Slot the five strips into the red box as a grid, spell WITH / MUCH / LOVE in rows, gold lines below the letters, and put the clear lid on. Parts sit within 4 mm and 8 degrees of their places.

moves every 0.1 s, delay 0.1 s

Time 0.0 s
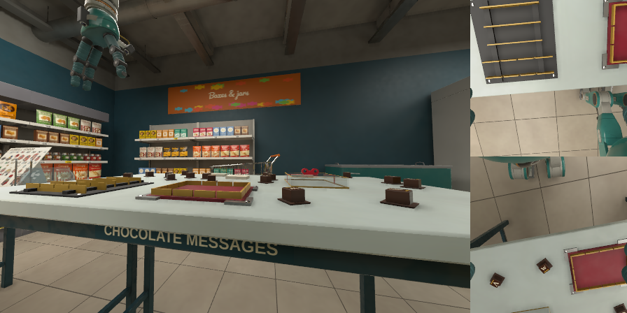C499 R506439283500600499406500535126t500425646i512574647m488574647e571412263 L421451341500600500594500465126t500575645i512426647m488426647e397420275 E520498

hold
R500497499e498505509 L500497500e497501502
R500489499e496503512 L500489499e493498505
R499482500501500500500e496490505 L500481499501500500500e493491505
R499478499e497481498 L499478499e496485503
R500480499e499480497 L500480500500500500500e498484503
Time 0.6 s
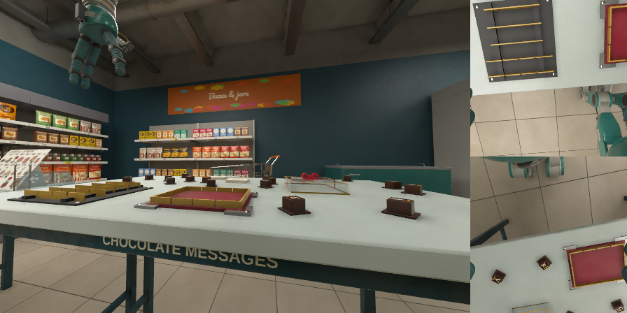C499 R506438282500600500406500535126t500425646i512574647m488574647e569417265 L421450340500600501594500465126t500575645i512426647m488426647e394423276 E520498

R501487501499500500500e500486499 L501487501e499487503
R501496503e501494500 L501497502499500500500e499495503
hold
hold
hold
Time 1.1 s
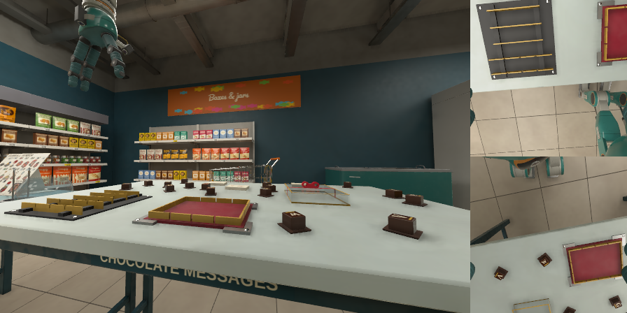C499 R506440282500600499406500535126t500425646i512574647m488574647e569416263 L421452340500600500594500465126t500575645i512426647m488426647e393424277 E520498

hold
E500510
hold
hold
hold
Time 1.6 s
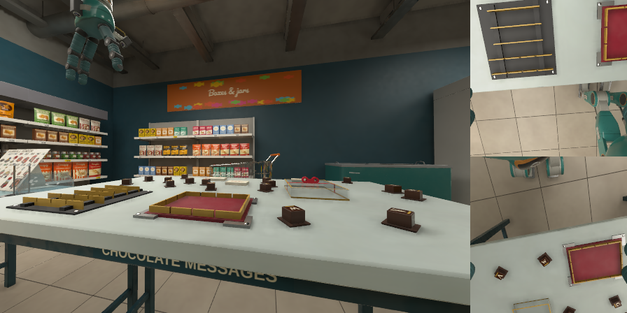C501 R506439281500600499406500535126t500425646i512574647m488574647e569416263 L421451340500600500594500465126t500575645i512426647m488426647e394423277 E520500

hold
hold
R507500506500501500500 L495496506503502500500
R515500514499503501500e511502499 L490492512508505500500
R524499524497510505500e519506499 L488491515515510498500
R531498531496518508500e525510500 L487490515521514497500e474521493
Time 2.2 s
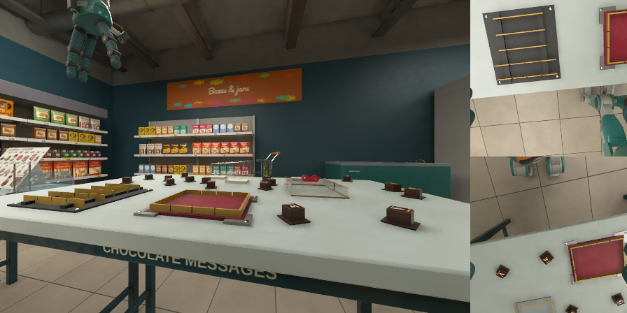C501 R509439284499600499407500537126t500425646i512574647m488574647e571416263 L418449342501600506592502462126t500575645i512426647m488426647e393424276 E520500

R533499532496521510500 L488491515521513496500e473524493
R532499530497522510500 L489492513518512496500
R530499527497521510500 L490494511515511496500
R522499521498517508500 L493496509512508496500
R516500515500512506500 L497496507509506497500e492521509
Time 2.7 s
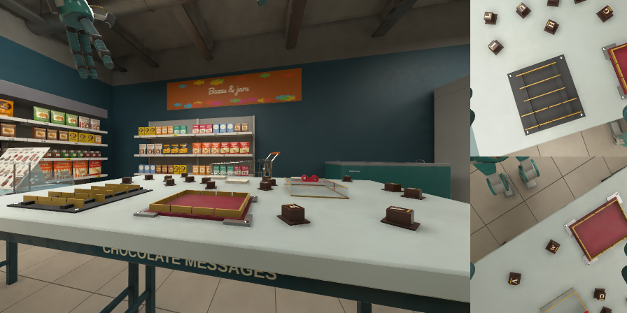C501 R525438300480598495428489569126t500425646i512574647m488574647e585422263 L412444350513591539582512443126t500575645i512426647m488426647e379439276 E520500

R513500512500510505500 L498496506507505498500e495500490
R514499511500510504500 L495496503506504497500e494493479
R513499511500510504500 L494497504506505496500e495492479
R514500513500510505500 L494497506507505496500e496493480
R523500522501517509500 L492495510512508493500
